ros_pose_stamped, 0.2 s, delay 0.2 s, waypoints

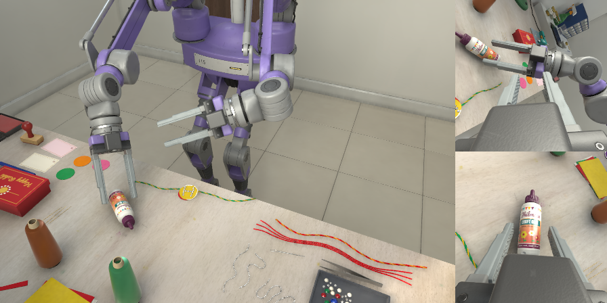R 777 111 39, 49 45 -75, 81 -56 20, 52. L 671 182 163, 45 -83 -32, -24 -46 86, 35. Camera 1184 557 598, -72 -33 -61, -42 91 1
right_pose: {position: {x: 0.7770, y: 0.1112, z: 0.0388}, orientation: {x: -0.811, y: -0.463, z: -0.348, w: 0.077}}
right_gripper: {position: 0.0522}
left_pose: {position: {x: 0.6715, y: 0.1817, z: 0.1627}, orientation: {x: 0.812, y: 0.024, z: 0.264, w: 0.521}}
left_gripper: {position: 0.0347}

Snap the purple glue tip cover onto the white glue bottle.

right_pose: {position: {x: 0.7492, y: 0.0936, z: 0.1042}, orientation: {x: -0.808, y: -0.469, z: -0.347, w: 0.081}}
left_pose: {position: {x: 0.6712, y: 0.1811, z: 0.1624}, orientation: {x: 0.813, y: 0.022, z: 0.262, w: 0.520}}
